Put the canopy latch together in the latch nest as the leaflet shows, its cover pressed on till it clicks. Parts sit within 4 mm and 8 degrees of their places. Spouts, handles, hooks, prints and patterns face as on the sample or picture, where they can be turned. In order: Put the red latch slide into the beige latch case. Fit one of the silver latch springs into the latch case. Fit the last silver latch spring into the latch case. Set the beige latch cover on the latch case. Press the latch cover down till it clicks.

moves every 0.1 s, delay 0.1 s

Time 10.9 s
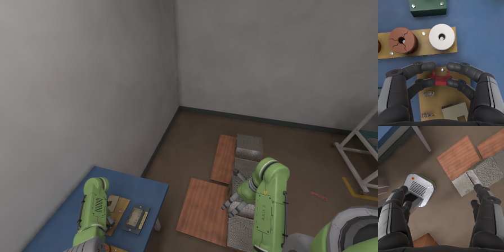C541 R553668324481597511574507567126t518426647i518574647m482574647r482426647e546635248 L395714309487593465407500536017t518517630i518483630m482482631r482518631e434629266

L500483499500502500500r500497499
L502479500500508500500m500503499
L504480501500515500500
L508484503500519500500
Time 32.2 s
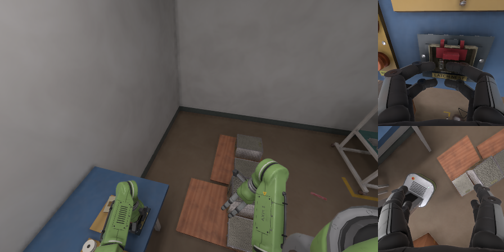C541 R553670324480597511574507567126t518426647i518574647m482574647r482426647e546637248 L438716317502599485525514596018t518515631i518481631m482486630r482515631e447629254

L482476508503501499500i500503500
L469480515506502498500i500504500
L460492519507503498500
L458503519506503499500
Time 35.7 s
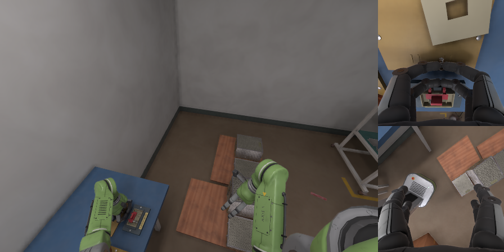C541 R553670324480597511574507567126t518426647i518574647m482574647r482426647e546637248 L416720329505600498527500596003t518510631i518491631m482494630r482506630e438630263

Lt500494496i500510494m500507496r500493496
hold
hold
L501496499
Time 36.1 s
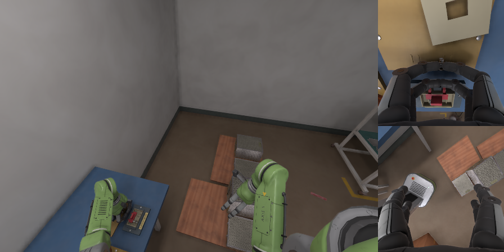C541 R553670324481597511574507567126t518426647i518574647m482574647r482426647e546637248 L416720329505600498527500596003t518510631i518491631m482494629r482506630e438630263

L501492499
L500486499
L502480499501500500500
L511474497502499500500
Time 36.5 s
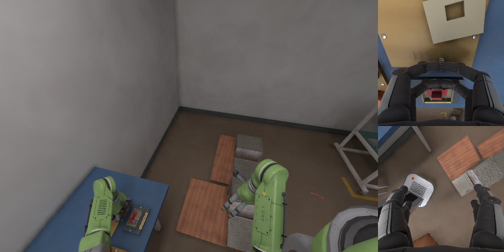C541 R553670324481597511574507567126t518426647i518574647m482574647r482426647e546637248 L416716329505600499527500596003t518510631i518491631m482494629r482506630e438629262

L524472495503499499500
L537481492503499499500
L545493490503500499500
L544503490503500499500
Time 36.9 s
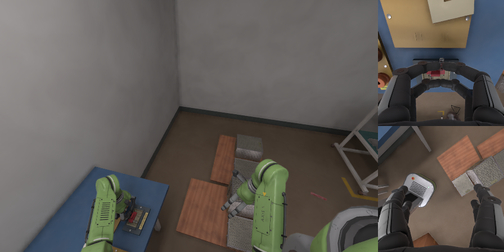C541 R553670324481597511574507567126t518426647i518574647m482574647r482426647e546637248 L426708327506600503526496597003t518510631i518491631m482494629r482506630e443628254

L537506492
L523510495501499499500
L511511497501499499500
L503508498
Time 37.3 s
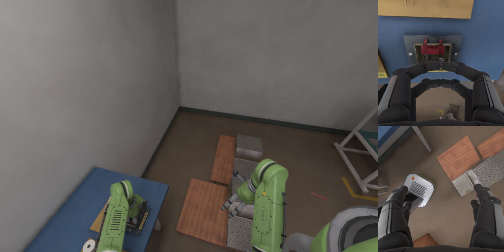C541 R553670324480597511574507567126t518426647i518574647m482574647r482426647e546637248 L439711325506600506525493597003t518510631i518491631m482494629r482506630e447631247

hold
hold
hold
hold
L501506500
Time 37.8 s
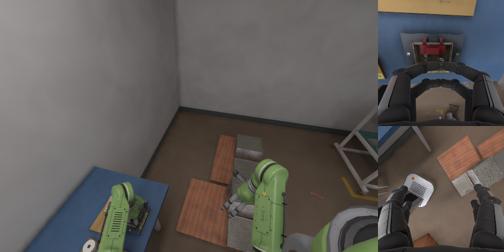C541 R553670324480597511574507567126t518426647i518574647m482574647r482426647e546637248 L440712325507600506525492597003t518510631i518491631m482494629r482506630e447631247

L501512500
L501512500
L500509499
L500506499
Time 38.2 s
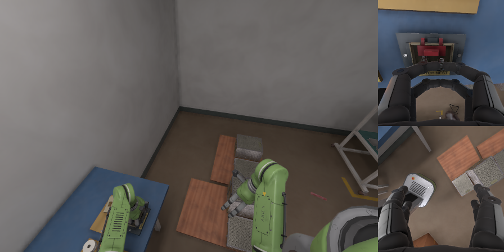C541 R553670324480597511574507567126t518426647i518574647m482574647r482426647e546637248 L440716325507600506525493597003t518510631i518491631m482494629r482506630e447632248

L500505498
hold
hold
L500500500
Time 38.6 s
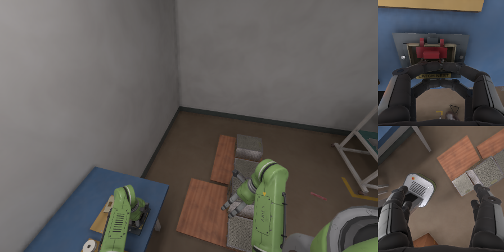C541 R553670324480597511574507567126t518426647i518574647m482574647r482426647e546637248 L440718325507600506525493597003t518510631i518491631m482494629r482506630e447633248

hold
hold
hold
Lt500496498i500508496m500505498r500495498
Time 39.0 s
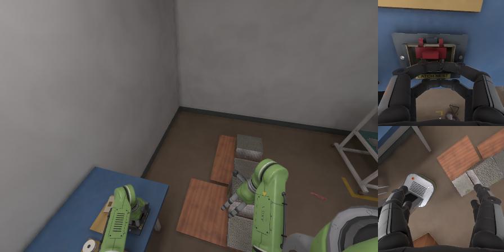C541 R553670324480597511574507567126t518426647i518574647m482574647r482426647e546637248 L440718325507600506525493597003t518510631i518491631m482494629r482506630e447633249

Lt500498499i500503498m500502499r500498499
Lt500501500i500499500m500499500r500501500
Lt500502500i500498500
Lt500503500i500497500m500498500r500502500
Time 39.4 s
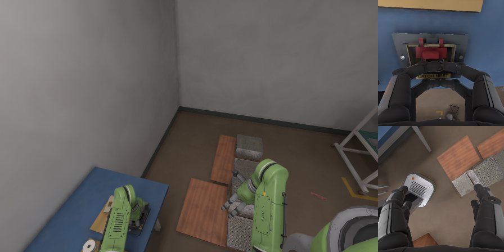C541 R553670324480597511574507567126t518426647i518574647m482574647r482426647e546637248 L440718325507600506525493597003t518510631i518491631m482493630r482506630e447633248

Lt500503500i500496500m500498499r500502499
Lt500506500i500494500m500494500r500507500
hold
Lt500505501i500497500m500495501
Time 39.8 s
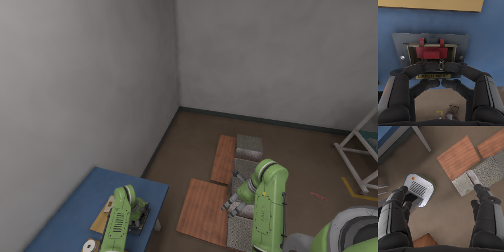C541 R553670324480597511574507567126t518426647i518574647m482574647r482426647e546637248 L440718325507600506525493597010t518513630i518487631m482490629r482509629e447633248

hold
L500498499t500503501
L500491499
L500483499t500502501
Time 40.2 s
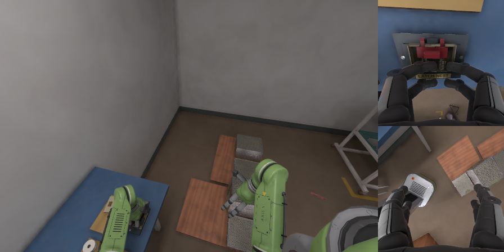C541 R553670324480597511574507567126t518426647i518574647m482574647r482426647e546637248 L440718325507600506525492597016t518517630i518485631m482486630r482514630e447633248

L500479500t500498500r500501500
L500482499t500497500
L500488499t500497500
hold
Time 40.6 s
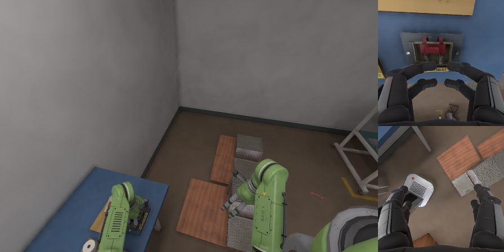C541 R553670324480597511574507567126t518426647i518574647m482574647r482426647e546637248 L440710325507600506525492597016t518516631i518485631m482486630r482515630e447631247

hold
hold
hold
L491497502t500503500i500497500m500496501r500503501
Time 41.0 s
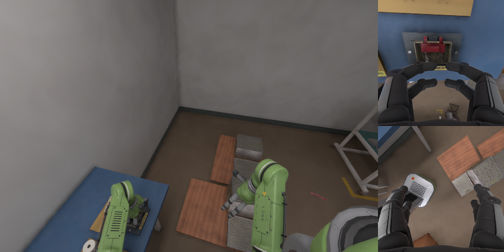C541 R553670324480597511574507567126t518426647i518574647m482574647r482426647e546637248 L440710325507600506525492597015t518515631i518485631m482486630r482515630e447630247

L481495505500499500500t500508500i500492500m500491501r500509501
L468493510499496501500t500513500i500487500m500486500r500514500
L459493513498494502500t500516503i500483504m500483504r500517504
L451494516498493503500t500515508i500482511m500483510r500517510
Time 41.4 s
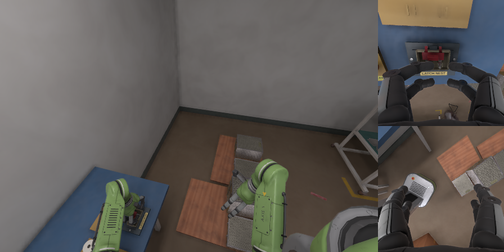C540 R553670324480597511574507567126t518426647i518574647m482574647r482426647e546637248 L431708328506600505522494597034t518526631i518475631m482475631r482525631e444629253

L448496517498492503500t500517515i500483515m500482515r500517515
Re500501500 L447498517497492503500t500517512i500482511m500482511r500518511e477487534
L449500517498493502500t500513506i500488505m500487505r500513505
L454501515498494502500i500493501m500493501r500507501
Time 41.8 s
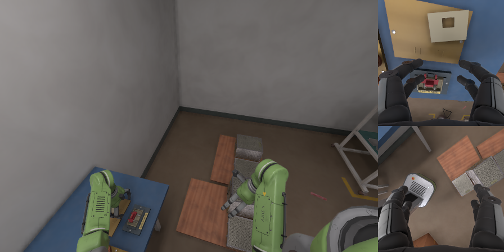C541 R553670324480597511574507567126t518426647i518574647m482574647r482426647e546637248 L412707334503600502512497599075t518545645i518454645m482455645r482545645e438627262

L462503512499494502500
L476507507499496502500
L489510503t500501500
L497507500
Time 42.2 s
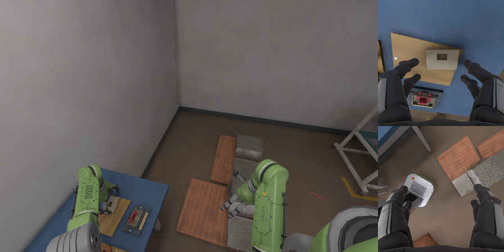C541 R553670324481597511574507567126t518426647i518574647m482574647r482426647e546637248 L396710339501600499505501600088t518552646i518448646m482448646r482552646e429623274

hold
hold
hold
hold
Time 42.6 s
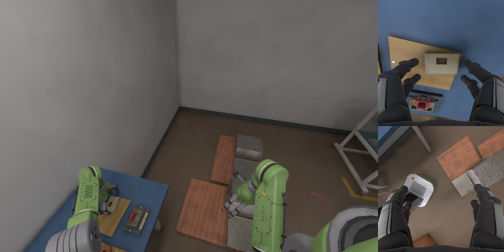C541 R553670324481597511574507567126t518426647i518574647m482574647r482426647e546637248 L396711340501600500505500600089t518552646i518448646m482448646r482552646e428623274

hold
hold
L500506499
L500513499
L501515499
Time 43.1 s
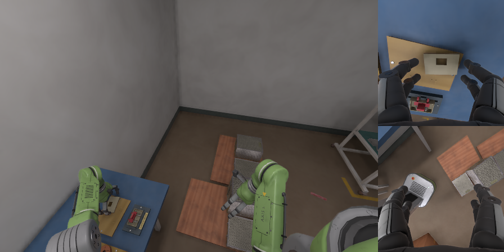C541 R553670324481597511574507567126t518426647i518574647m482574647r482426647e546637248 L395713340500600500505500600089t518552646i518448646m482448646r482552646e428624275

L501512500
L501508500
L500505499
L500502499
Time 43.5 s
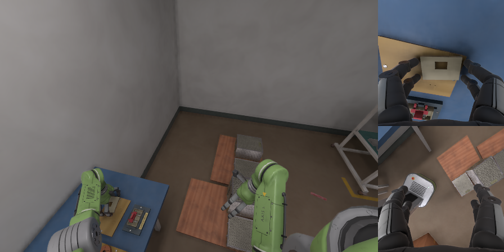C541 R553670324481597511574507567126t518426647i518574647m482574647r482426647e546637248 L396717340500600500505500600089t518552646i518448646m482448646r482552646e428625276

L500501498
hold
hold
Lt500494500i500506500m500506500r500494500
L500501498501499500500
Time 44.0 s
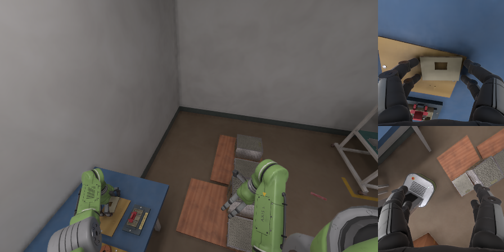C541 R553670324480597511574507567126t518426647i518574647m482574647r482426647e546637248 L395717340500600500505500600088t518552646i518448646m482448646r482552646e427625277

Lr500494500
Li500506500m500506500r500496500
Li500506501m500502501r500499501
Lt500500501m500506501r500495501
Li500507501m500507501r500493501
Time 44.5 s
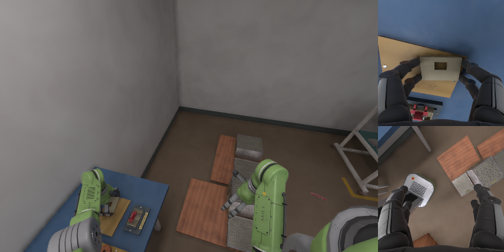C541 R553670324480597511574507567126t518426647i518574647m482574647r482426647e546637248 L395717340500600500504500600081t518548647i518451646m482451646r482547647e427625276

Lt500499500r500493500
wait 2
L501497499
L501493499
L501485499500501500500i500505500
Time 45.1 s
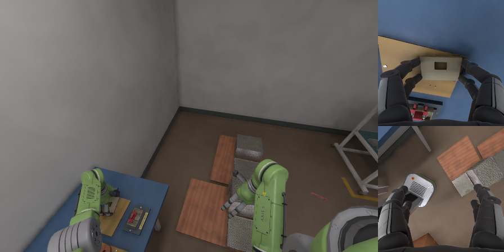C541 R553670324480597511574507567126t518426647i518574647m482574647r482426647e546637248 L395717340500600500504500600079t518548647i518452647m482452647r482546647e427625276

L502477498500502500500
L514472493500504500500
L527472487500506500500m500505500
L540481480500507500500
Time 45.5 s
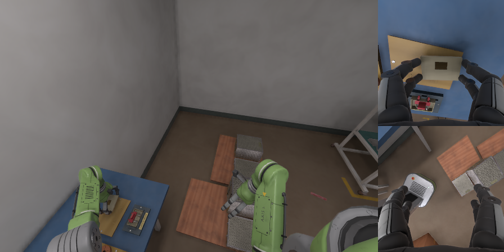C541 R553670324481597511574507567126t518426647i518574647m482574647r482426647e547637247 L399708338500600500508500600079t518548647i518453647m482452647r482547647e433624269

L548492477500507500500
L552501476499508500500
L551502477499508500500
L544503479500507499500
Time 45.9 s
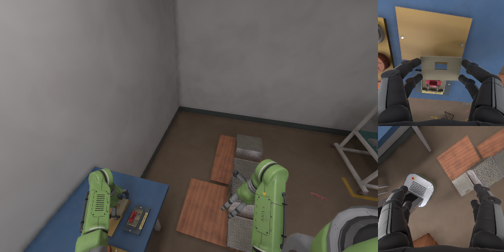C541 R553670324480597511574507567126t518426647i518574647m482574647r482426647e546637248 L418705330499600500518500598079t518548647i518453647m482452647r482547647e442627256

L537503482500505499500
L526506487500504499500
L515507492
L506506495
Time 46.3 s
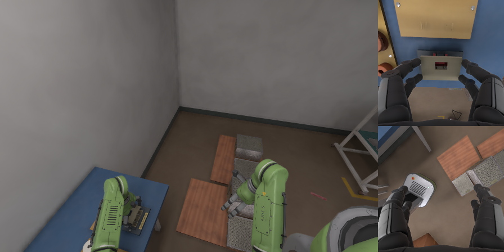C541 R553670324480597511574507567126t518426647i518574647m482574647r482426647e546637248 L431707324499600501525500597079t518548647i518453647m482452647r482547647e446629249

hold
hold
L500499499
hold
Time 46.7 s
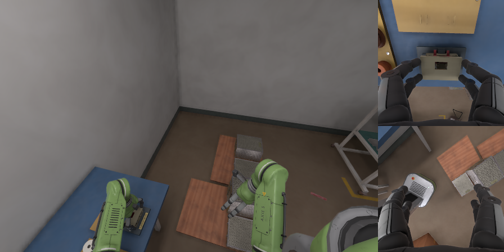C541 R553670324480597511574507567126t518426647i518574647m482574647r482426647e546637248 L432708323500600500525500597079t518548647i518453647m482452647r482547647e446629248

hold
hold
L500502499500499500500
L499506499500498500500
L499509499
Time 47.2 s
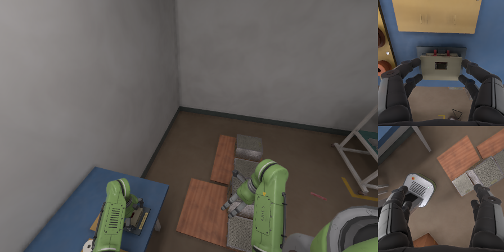C541 R553670324480597511574507567126t518426647i518574647m482574647r482426647e546637248 L432709323500600500524500597079t518548647i518453647m482452647r482547647e446629249

L499510500
L501509499
L501507499
L501506499
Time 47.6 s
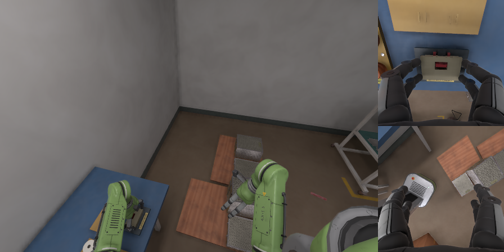C541 R553670324480597511574507567126t518426647i518574647m482574647r482426647e546637248 L432712323500600500523500597079t518548647i518453647m482452647r482547647e446630249

L500504499
L500502499
hold
hold
Li500503500m500504500r500495500
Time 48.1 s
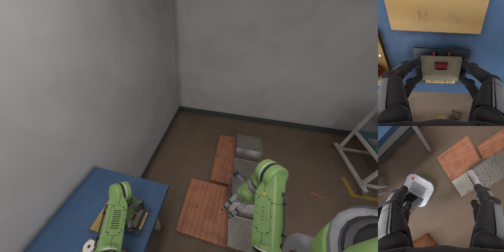C541 R553670324480597511574507567126t518426647i518574647m482574647r482426647e546637248 L432714323500600500523500597081t518549647i518452647m482451647r482548647e446631249

Lt500499500i500501500m500501500r500498500
Lt500501500i500499500m500499500r500501500
Lt500502500i500499500m500499500r500501500
Lt500502500i500498500m500498500r500502500
Lt500503500i500497500m500497500r500502500
Lr500502500
Li500498500r500502500
Lr500502500
Li500499500
L500499500
L500495500
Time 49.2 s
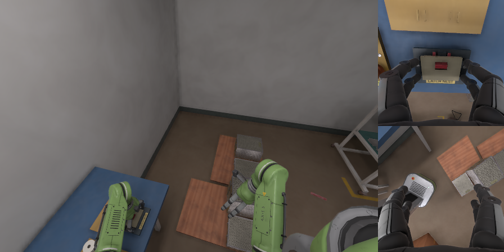C541 R553670324480597511574507567126t518426647i518574647m482574647r482426647e546637248 L432714323500600500523500597087t518552647i518448647m482449647r482551647e446631250

L500491499
L500492499
hold
hold
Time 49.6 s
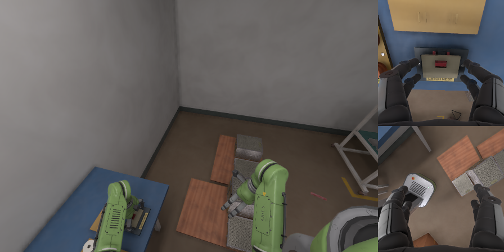C541 R553670324480597511574507567126t518426647i518574647m482574647r482426647e546637248 L432711323500600500523500597088t518552647i518448647m482449647r482551647e446630249

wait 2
Lt500496500i500503500m500503500r500498500
Lt500491498i500508499m500508499r500492499
Lt500488494i500512494m500512494r500488494
Lt500491494i500512490m500512490r500488491
Lt500494493i500506493m500506493r500494493
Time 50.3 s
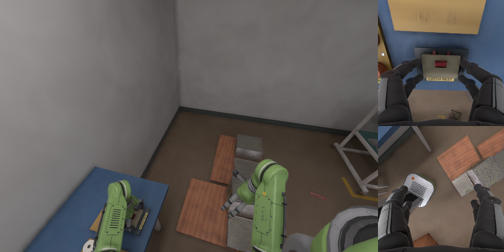C541 R553670324480597511574507567126t518426647i518574647m482574647r482426647e546637248 L432711323500600500523500597066t518541643i518459643m482459643r482541643e446630249

L500499499t500495493i500504493m500504493r500496493
Lt500496499i500504500m500504500r500496500
Lt500490500i500515498m500515498r500485498
Lt500501500i500500498m500500498r500499498
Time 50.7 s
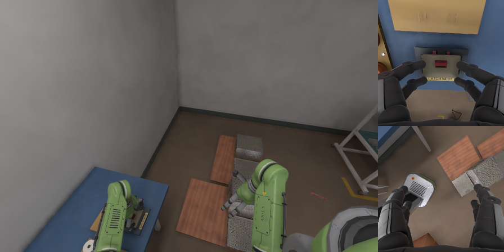C541 R553670324480597511574507567126t518426647i518574647m482574647r482426647e546637248 L432711323500600500523500597053t518535637i518466637m482466637r482535637e446630249

Lt500499499i500503498m500502498r500497498
Lt500495498i500509495m500509495r500491495
Lt500502498i500496500m500496500r500505499
L500501499r500507500
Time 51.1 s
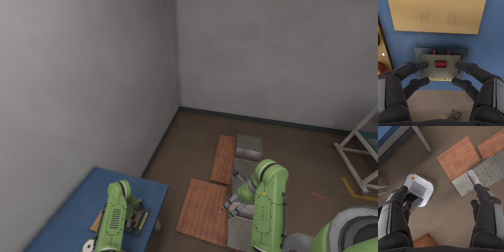C541 R553670324480597511574507567126t518426647i518574647m482574647r482426647e546637248 L432711323500600500523500597039t518529636i518475633m482474633r482525634e446630249

L501507499500501500500
L501512499500502500500
L500513499m500498500
L499510499t500500499
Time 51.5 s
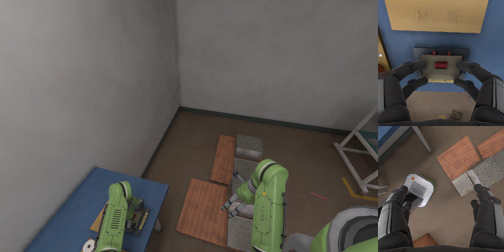C541 R553670324480597511574507567126t518426647i518574647m482574647r482426647e546637248 L432714323500600500525500597053t518535635i518466635m482466635r482534635e446631250

L500509498
L500512498t500501500
L500515498t500501501r500501501
L499517498i500500501
